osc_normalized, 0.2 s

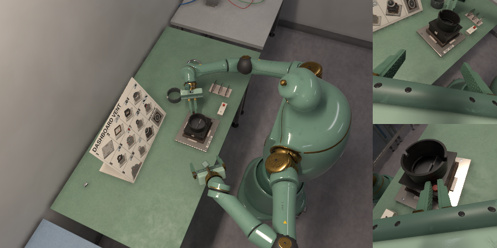R 542 28 88, -41 71 -57, 86 51 0, 12. L 373 294 178, 52 -63 -57, -77 -64 0, 110. Base. Camera 201 756 1406, 23 -43 -87, -91 -40 -4

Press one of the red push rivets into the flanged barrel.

[0.002, -0.001, 0.025, 0.000, 0.000, 0.000, 1.00, 0.000, 0.000, 0.000, 0.000, 0.000, 0.000, -1.00, 0.000, 0.000, 0.000]
